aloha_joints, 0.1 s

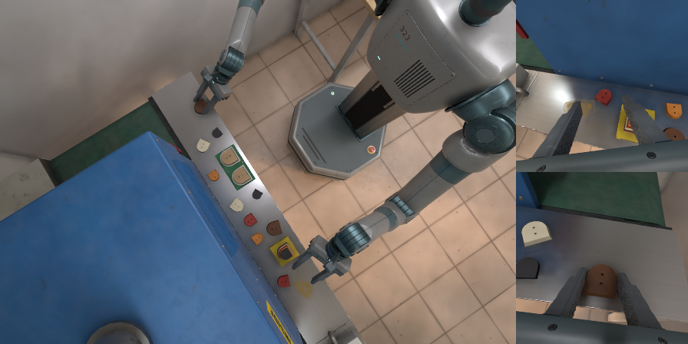R joints 17 52 -40 111 20 -58 49, 622 -362 23, 66 1 -75, 1 -100 0, 53. L joints 16 20 -3 123 3 -98 27, 632 379 162, 64 24 -73, 35 -94 0, 68. Torso joints 727. Base. Camera 640 79 1143, -6 -8 -100, -84 54 1
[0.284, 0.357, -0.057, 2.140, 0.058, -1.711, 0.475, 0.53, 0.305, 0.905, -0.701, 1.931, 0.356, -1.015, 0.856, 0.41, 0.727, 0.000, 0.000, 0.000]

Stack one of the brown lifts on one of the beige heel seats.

[0.284, 0.357, -0.057, 2.140, 0.058, -1.710, 0.475, 0.53, 0.344, 0.876, -0.702, 2.006, 0.348, -1.129, 0.870, 0.34, 0.727, 0.000, 0.000, 0.000]
